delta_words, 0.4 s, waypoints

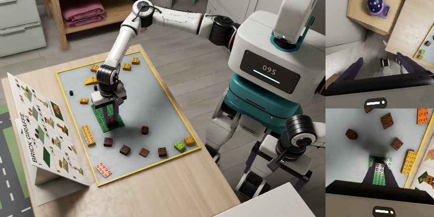R -145 1149 880, 1 100 1, -89 1 -45, 31. L 370 909 482, 0 100 0, -81 0 58, 128. Base. Camera 1193, 5 77 63, 100 -6 0

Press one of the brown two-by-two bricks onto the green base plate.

R down 18 tipaway 0 close 11 L right 0 B500500500
